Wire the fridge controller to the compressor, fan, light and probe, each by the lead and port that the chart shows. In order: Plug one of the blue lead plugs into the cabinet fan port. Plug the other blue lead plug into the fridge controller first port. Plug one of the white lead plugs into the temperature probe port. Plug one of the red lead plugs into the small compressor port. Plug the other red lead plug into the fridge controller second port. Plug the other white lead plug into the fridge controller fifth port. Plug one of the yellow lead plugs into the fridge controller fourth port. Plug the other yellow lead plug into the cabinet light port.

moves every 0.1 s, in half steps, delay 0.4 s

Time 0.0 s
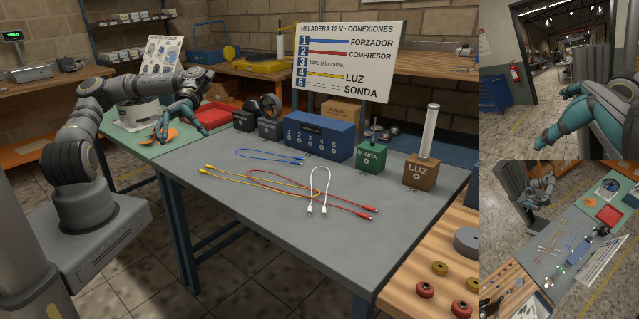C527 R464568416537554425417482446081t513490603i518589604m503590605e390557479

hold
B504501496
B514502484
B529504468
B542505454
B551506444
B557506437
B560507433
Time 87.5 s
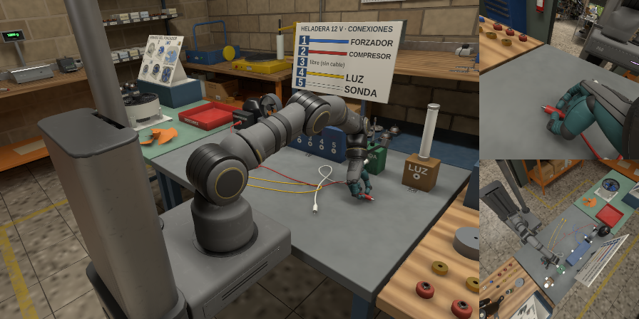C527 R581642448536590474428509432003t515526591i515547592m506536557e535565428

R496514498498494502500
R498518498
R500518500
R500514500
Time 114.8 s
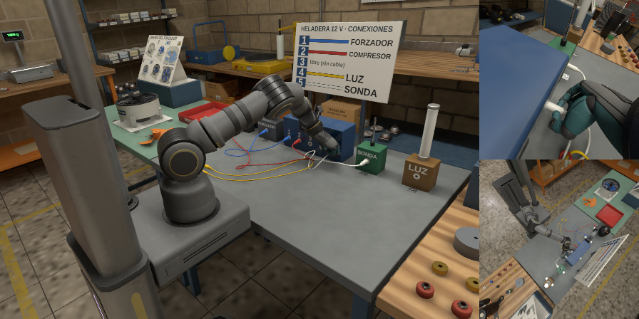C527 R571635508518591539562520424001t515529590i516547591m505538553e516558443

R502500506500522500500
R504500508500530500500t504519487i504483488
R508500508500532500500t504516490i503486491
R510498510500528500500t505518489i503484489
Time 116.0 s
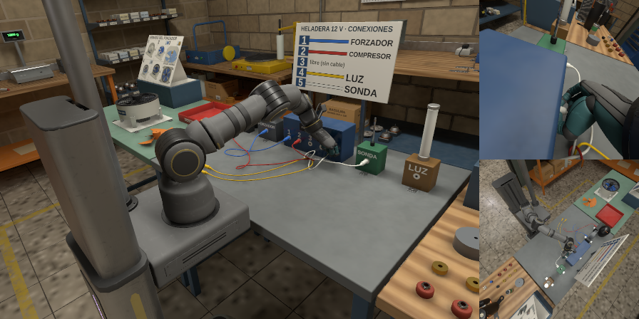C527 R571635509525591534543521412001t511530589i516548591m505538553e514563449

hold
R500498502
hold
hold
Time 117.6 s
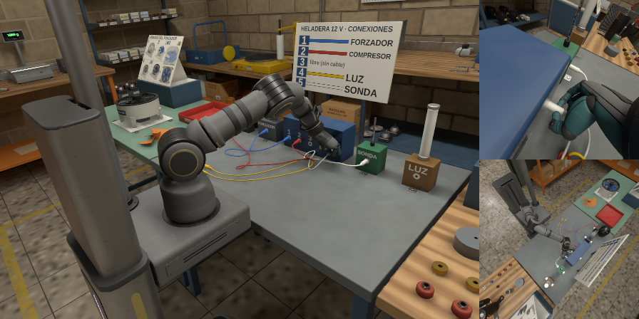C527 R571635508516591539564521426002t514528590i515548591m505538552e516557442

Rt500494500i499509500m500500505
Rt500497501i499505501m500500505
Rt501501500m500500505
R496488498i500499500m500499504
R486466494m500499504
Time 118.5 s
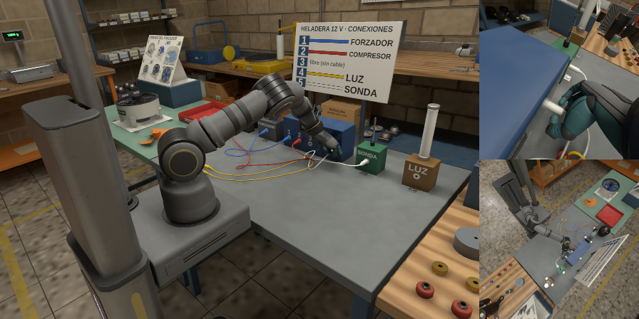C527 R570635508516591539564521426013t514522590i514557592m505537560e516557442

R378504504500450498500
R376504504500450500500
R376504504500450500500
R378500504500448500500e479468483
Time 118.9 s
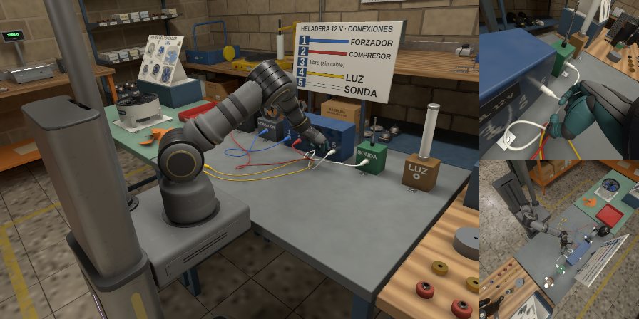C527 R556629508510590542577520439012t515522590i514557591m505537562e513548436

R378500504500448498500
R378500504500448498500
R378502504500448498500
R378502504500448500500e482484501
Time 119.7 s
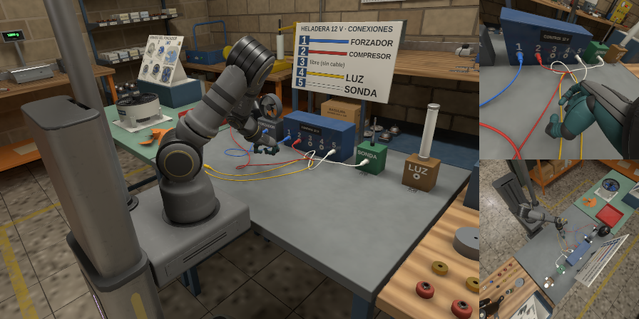C527 R512630509487590541598517495012t515522590i514557591m505537562e504534430

R382518506500452498500e501516542
R386524504500454500500
R402524503500460500500
R424518504500468500500
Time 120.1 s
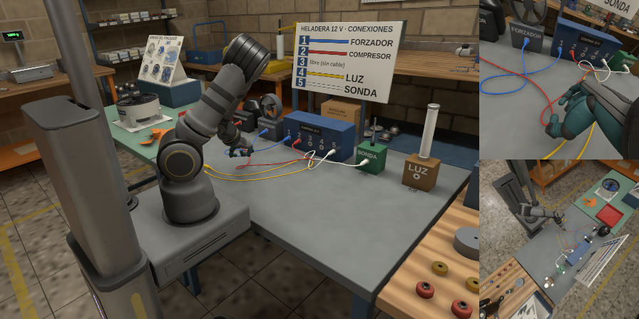C527 R486632510474591533594515532012t515522590i514557591m505537562e502532432

R452512502500478500500
R476506501500488500500
hold
hold
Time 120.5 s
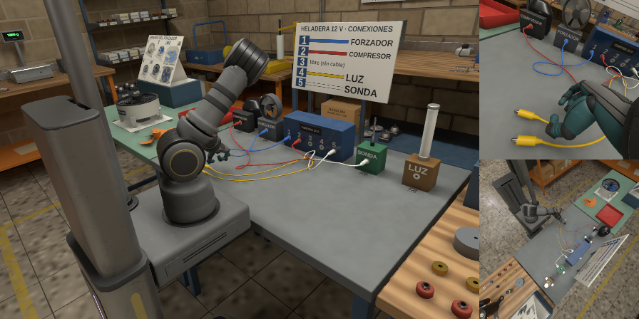C527 R465636510467591524581515556012t515522590i514557591m505537562e502536441

hold
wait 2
R500498500
hold
hold
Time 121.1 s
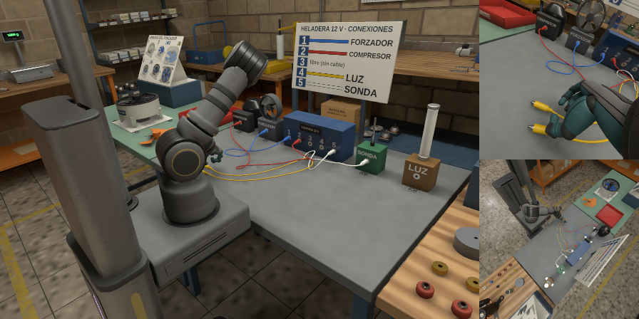C527 R460637511465591522577514562012t515522590i514557591m505537562e501537445

hold
R498508510500492500500
R493516520500484500500
R491520524502480500500
R491518522502482500500
R493516516500486500500
R496516512
R496518508
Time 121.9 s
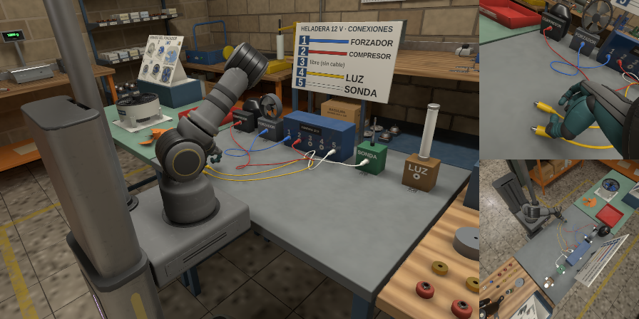C527 R459639513464591520573514567012t515522590i514557591m505537562e501539446

R498518504
R500512502
hold
hold
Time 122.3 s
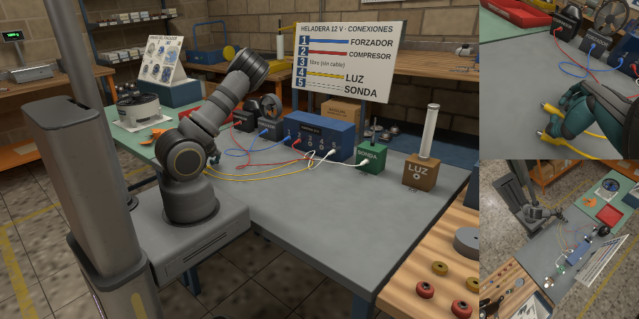C527 R458642516463591517567514572012t515522590i514557591m505537562e502542450

Rt499500500
hold
hold
Rt500505500i501495500
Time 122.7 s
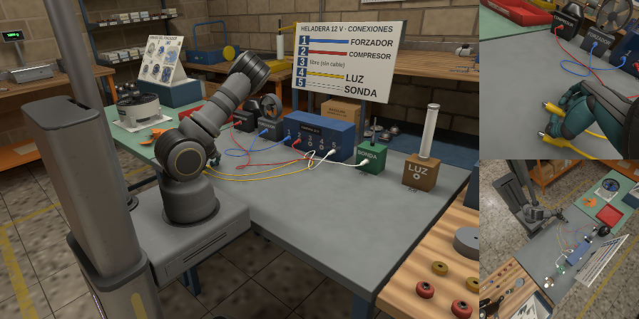C527 R458644516463591517568514572012t515522590i514557591m505537562e503544451

Ri500495500
hold
Ri500495500
hold
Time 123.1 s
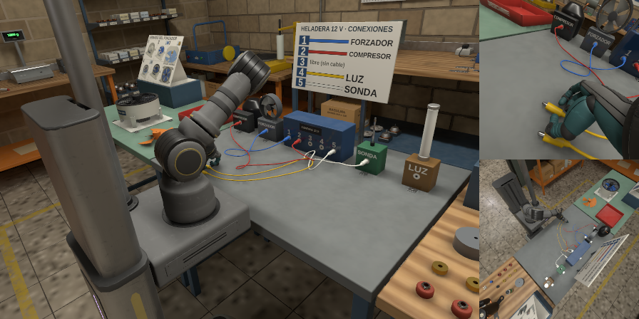C527 R458644516463591517568514572012t515522590i514557591m505537562e503544451

Rt499501500i500495500
Rt499498500i500499500
Rt500502498i501497498m500500499
Rt501506496i501494496m500500497
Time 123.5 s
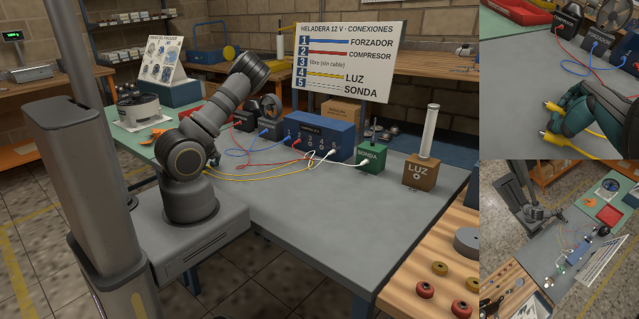C527 R458644516463591517568514572004t515527590i515551592m505537562e503544452

Rt501508496i501493496
R502492500m500500497e506500492
R504478500t501508497i502492497m500500497e500488486
R512468500500506502500t501505498i501495498e497476478
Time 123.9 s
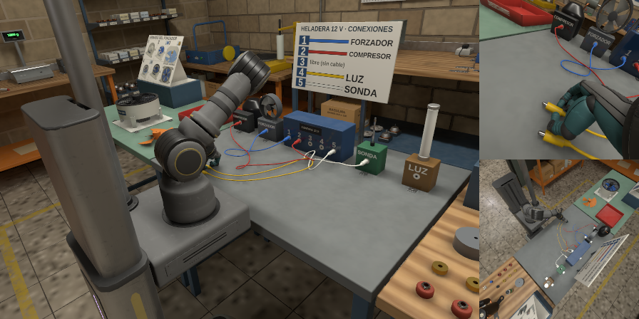C527 R458644516463591517568514572004t515526590i515549592m505537562e503544452

R524468501500516502500t500503499i500497499m500500497
R542468501500530502500
R562466504500544502500m500500498
R578464507500554502500m500501498
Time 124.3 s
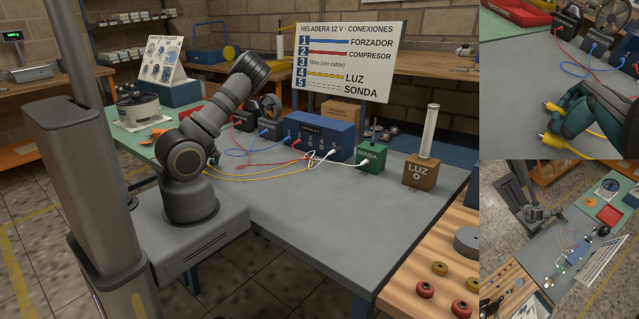C527 R458643516463591517568514572002t515528589i516548591m505537558e503544451

R592466507500558502500
R592474507500558502500e501490480
R586482507500558502500e504500492
R580490507498558502500t501504499e506508502
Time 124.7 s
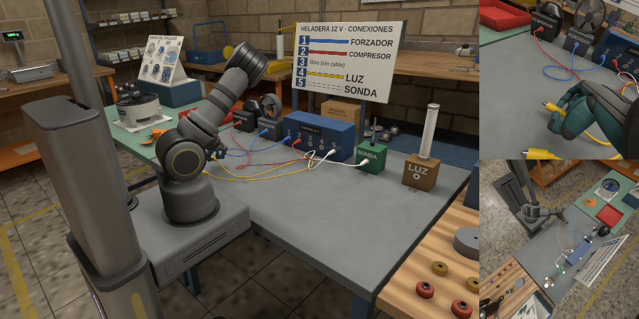C527 R466636517466591525581515556002t515527590i515548591m505537555e502539446

R582494507498558502500m500500499
R584496507498558502500t501505499i501496499
R584498507500560502500
R582498507500560502500t500506498i501494498
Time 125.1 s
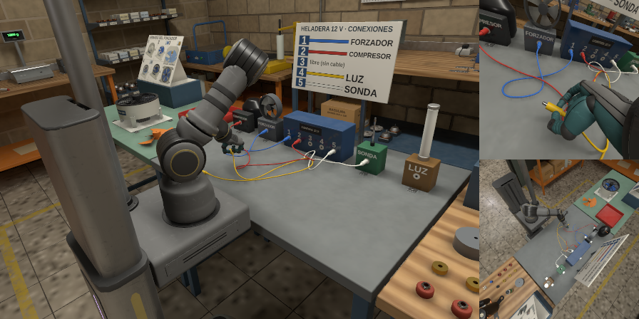C527 R481632519474590535595517527003t515527590i515548591m505538554e501536442

R578498509500558502500t500506497i501493496
R582494509498558502500t500507497i501492496
R592494509498558502500t501508496i502492495
R596490509500556502500t501509496i502491495
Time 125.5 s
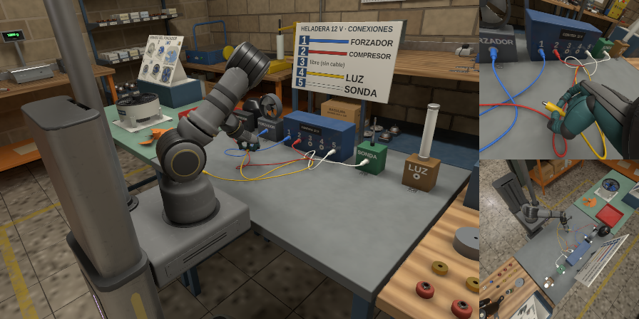C527 R497631521487590541598519490003t515528590i516548592m505538553e502538444

R592488509500554502500e515536521
R578488506500548502500t501510495i501490494
R560490506500538502500
R538492503500526500500
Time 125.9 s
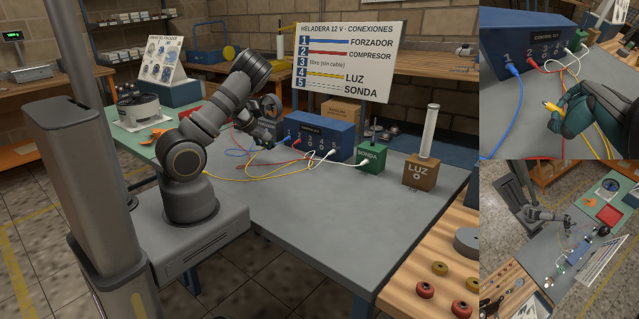C527 R515630523503591542584520450002t515528590i516548592m505538553e504542448

R518494503
hold
Rt500507497i501493497
Rt500505498i501495498
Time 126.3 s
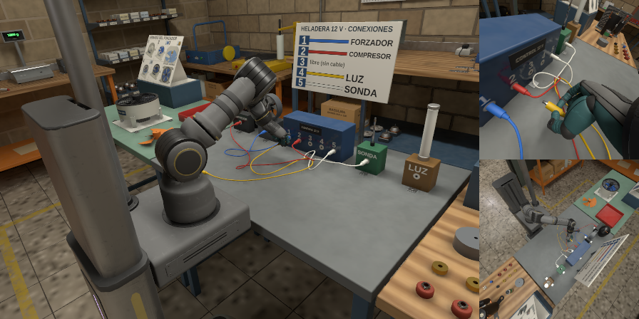C527 R529628524514591540566522428002t516528590i515548592m505538553e506548451

hold
R502500498 B500496500
B499484500
B498468500
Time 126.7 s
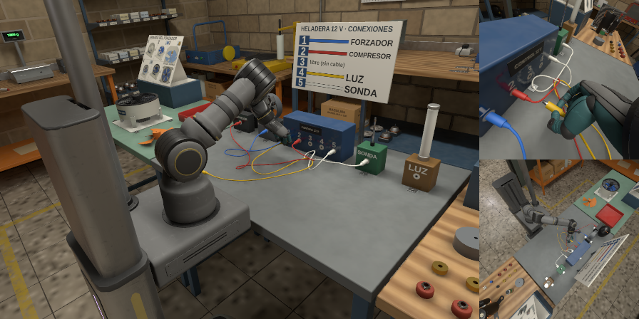C527 R530628524515591539564521426002t515528590i515548592m505538553e506549452

B497456500
B497452501
B498455501
B498466500
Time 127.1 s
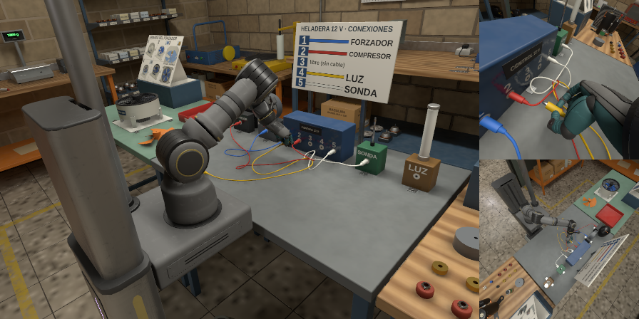C527 R532628523516591539564521426002t515528591i515548592m505538553e508549450

B499482500
hold
hold
hold
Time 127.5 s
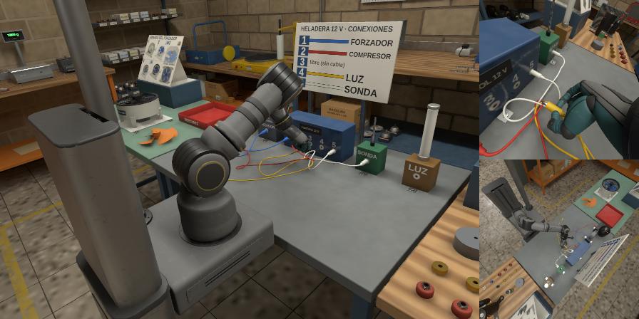C527 R544628507515591539564521426002t515528591i515548592m505538553e520549435

hold
hold
hold
R512506510
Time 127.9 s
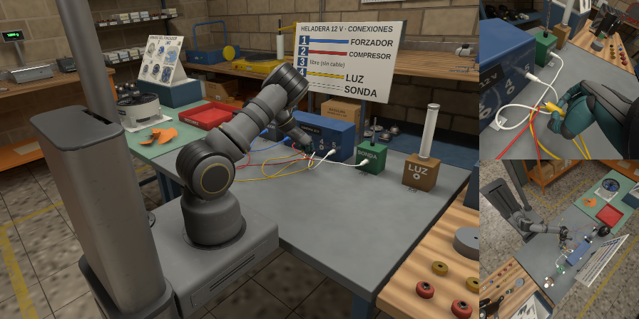C527 R547628504515591539564521426002t515528591i515548592m505538553e523549432

R525514521
R537524531
R541528535t501505498i501494497
R537526531t501506497i501493496
R527520523t501507497
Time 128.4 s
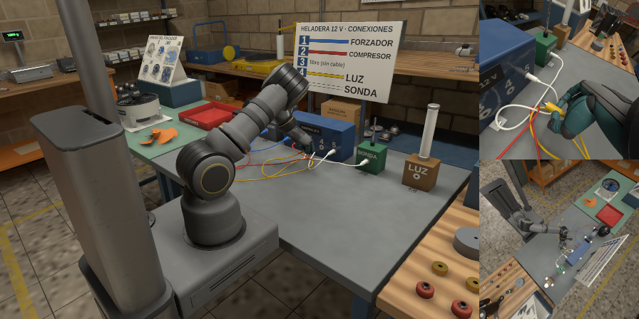C527 R548628504515591539564521426002t515528591i515548592m505538553e523550432

R516512513t501508496i502492495
R508504504t501509496i502491495
hold
R502498500
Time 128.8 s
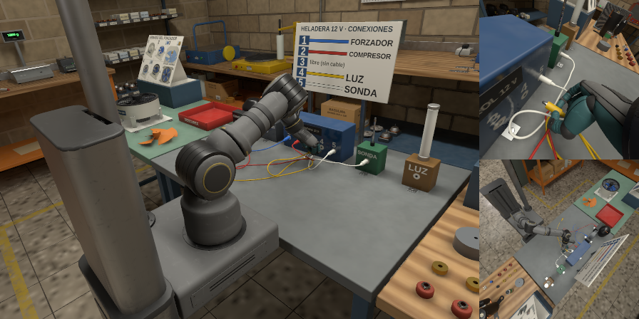C527 R554633511515591539564521426002t516528591i515548592m505538553e523557437

Rt500506497i500494496
Rt500504498i500495497
hold
R500500498
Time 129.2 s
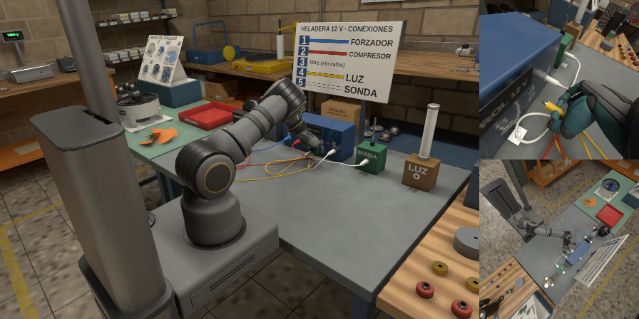C527 R556635512515591539564521426002t516528591i516548592m505538553e523560439

hold
hold
hold
R508498506498496500500
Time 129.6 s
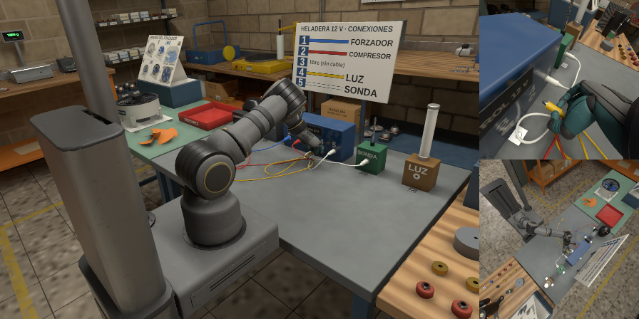C527 R556635512515591539564521426003t516527591i515548592m505538553e523560439

R514498510496492502500t500505498
R518498513496492502500t500506498
R516498511498494502500i501494497
R512498508500496502500
R508498508
R508498506
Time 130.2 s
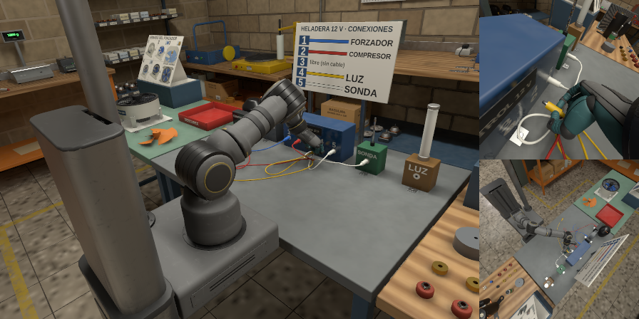C527 R557635513514591538566520427003t516527591i515548592m505538553e522561440

R508498506
hold
hold
Rt501507497i501493496
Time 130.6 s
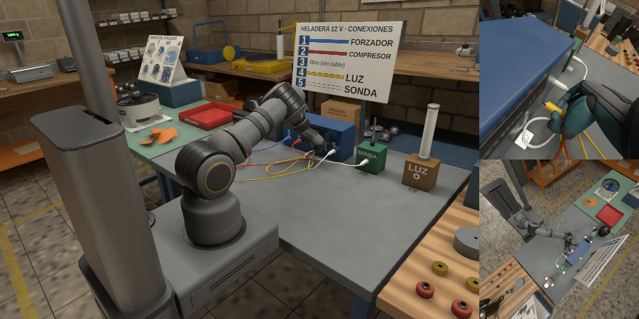C527 R560635515512592538568521429002t516528591i515548592m505538553e522563441

Rt501508497i502492496
Rt501509496i502491495
Rt502512495i503488493
R504500502500502500500t502518490i503482487m500500501
R504500502500506500500t503522486i505480483
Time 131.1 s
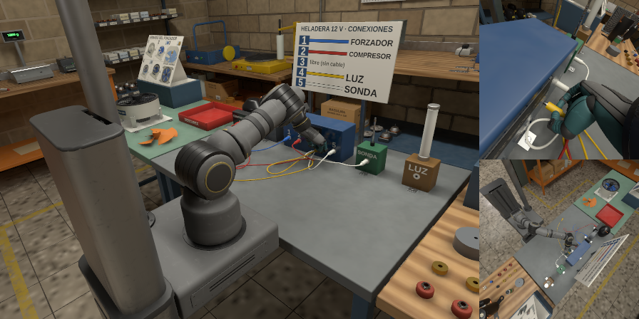C527 R560634516512592538568521429002t515528591i515548592m505538553e522564442

R506500502500510500500
R508500504500514500500i505479483m500500499
R510500506500520500500
R512500506500524500500t504522486
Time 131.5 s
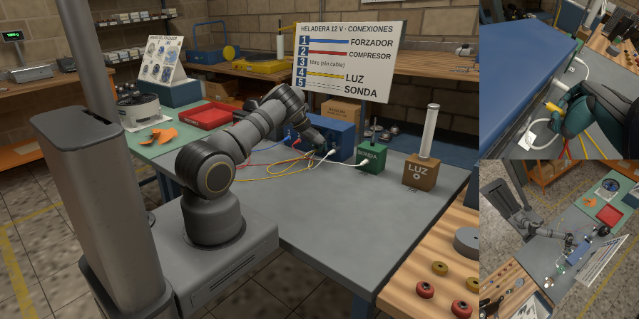C527 R560634516512592538567521429002t515528591i515548592m505538553e522564442

R514500508500524498500
R516500509500524498500
R518500509500520498500
R520500509502514500500
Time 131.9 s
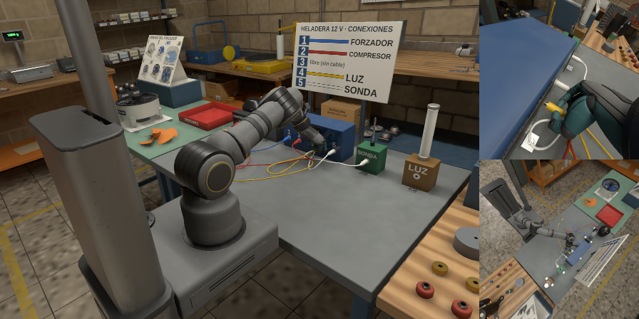C527 R561635517515592537561521424002t514528591i515548592m505538553e520566444

hold
R512498502500500500500
R508500500500486498500
R504500494500470498500
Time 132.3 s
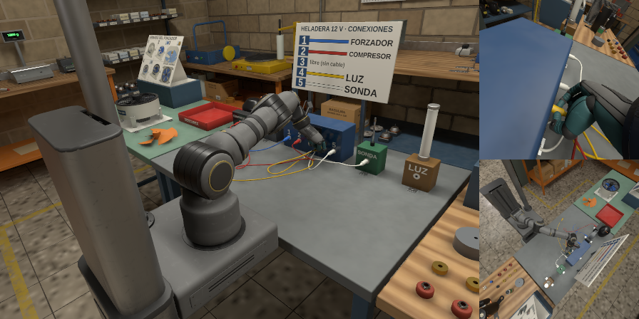C527 R562635518520592534550520416001t512529590i515548592m505538552e515572450

R502498492500462500500
R498498490500464502500t506521486
R496498492500476502500
hold
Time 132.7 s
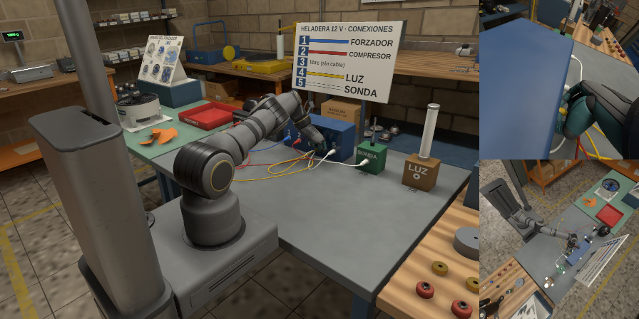C527 R562635518520592534550521416001t511529590i515548592m505538552e515573450

hold
R498498496500500500500
hold
Rt502517489i504483488
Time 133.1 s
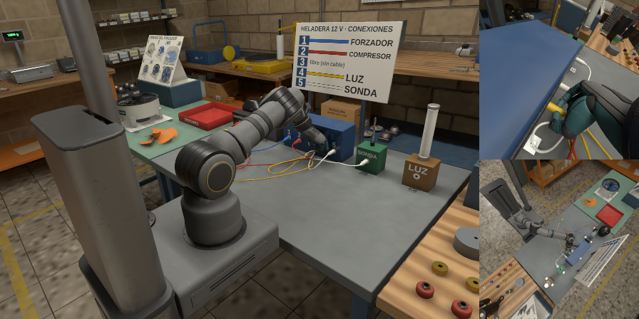C527 R562635518513592538566521428001t514529591i516547592m505538552e521565443

Rt500506497i501494497
Rt500499500i500501500
R500498498t500499500
Rt500498500i500502500
Rt500498500i500502500
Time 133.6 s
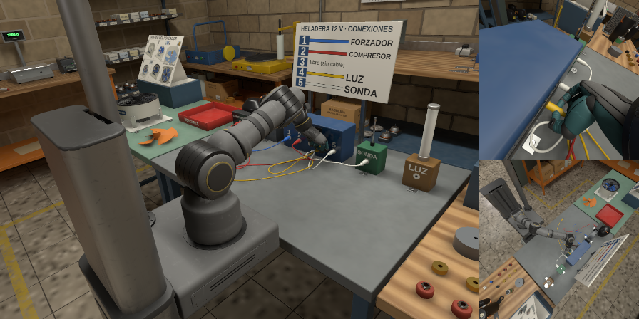C527 R562635518512592538568521429001t514529591i515547592m505538552e521565443

Rt499495500i499507499m500500502
Rt500493500i499508499m500499505
Rt500496499i499506499m500498506
Rt500499500m500499506
R498496498t500501500m500500505
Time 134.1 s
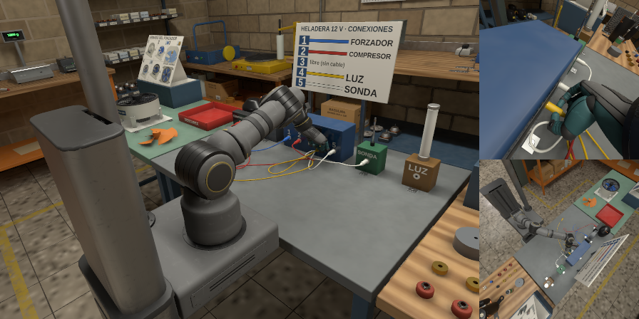C527 R562635517512592538568521429005t514526591i515550593m505538552e521565443

R490478494t500501500
R476460489500496500500
R448464486500478498500i500499500m500500501
R420480485502458494500
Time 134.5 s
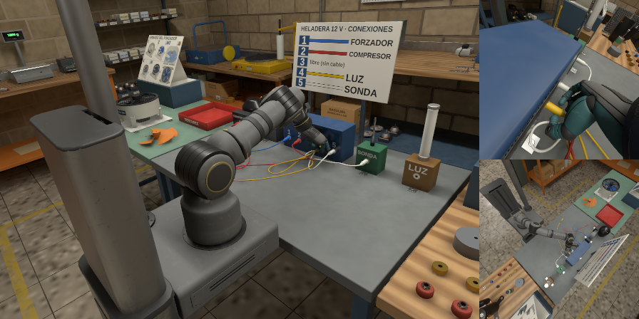C527 R562635517512592538568521429013t514521591i514557591m505536558e521565443

R397498482502446494500
R385504482502444494500
R383506482500444494500e493454470
R388504484500444494500
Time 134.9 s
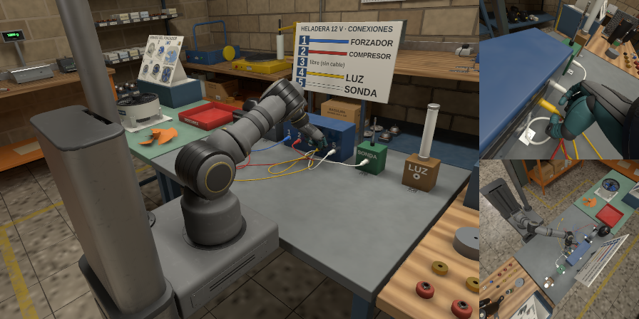C527 R557630516511592539571520432013t514522591i514557591m505536562e522559440

R390502484502442494500
R392502486502440494500
R388502484502440492500
R386500486502440492500
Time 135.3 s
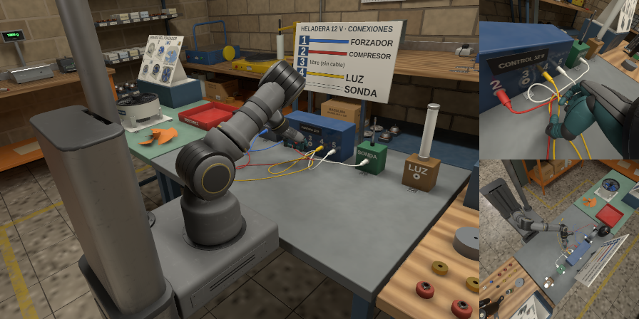C527 R537630513501591542591517461012t514522591i514557591m505536562e521547432

R384500486502440494500e484482493
R388502486500440494500e488488498
R392504486500440494500e490492502
R394506486502442494500e490496508
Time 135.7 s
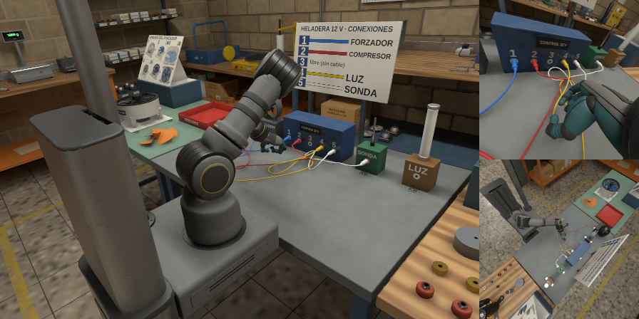C527 R516630510490590542599512498012t514522591i514557591m505536562e518541429

R390512486502442494500e489502518
R388518486502444494500e489510526
R388524488502444494500e489518536
R396526488502448494500e489524538
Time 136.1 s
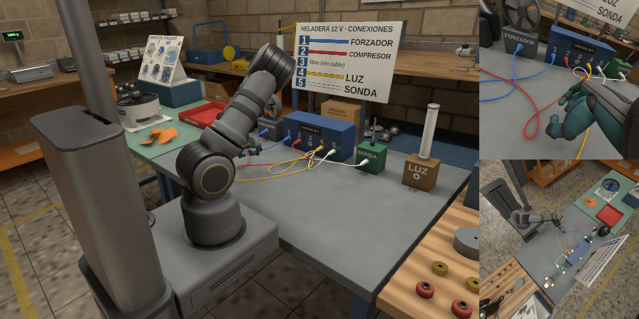C527 R497630508480591537595508532012t514522591i514557591m505536562e515538429

R416524489502456496500
R440518492502468496500
R466510495500480498500
hold
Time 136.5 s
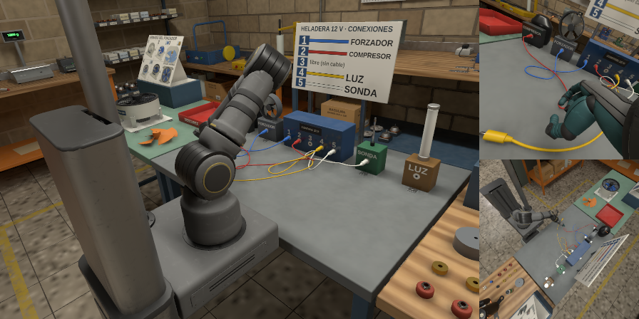C527 R473634505471592528574503567012t514522591i514557591m505536562e513539433

hold
R502498500
hold
hold
